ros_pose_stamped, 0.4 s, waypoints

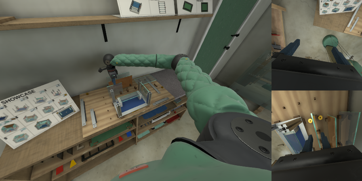R 793 -151 1031, 0 0 -100, 100 0 0, 28. L 495 601 1435, 0 0 -100, 0 -100 0, 110. Base. Head -27 43. Camera 134 -34 1540, 64 -33 -69, -45 -89 0
right_pose: {position: {x: 0.7932, y: -0.1509, z: 1.0315}, orientation: {x: -0.706, y: -0.708, z: 0.002, w: 0.001}}
right_gripper: {position: 0.0278}
left_pose: {position: {x: 0.4947, y: 0.6010, z: 1.4349}, orientation: {x: 1.000, y: 0.000, z: -0.001, w: 0.001}}
left_gripper: {position: 0.1100}
base: {forward: 0.0000, left: 0.0000, turn_left: 0.000}
head: {pan: -0.470, tilt: 0.756}

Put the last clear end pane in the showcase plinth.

right_pose: {position: {x: 0.7925, y: -0.1519, z: 0.9736}, orientation: {x: -0.707, y: -0.708, z: -0.001, w: 0.002}}
left_pose: {position: {x: 0.4954, y: 0.6018, z: 1.4342}, orientation: {x: 1.000, y: 0.000, z: -0.001, w: 0.001}}
head: {pan: -0.467, tilt: 0.755}
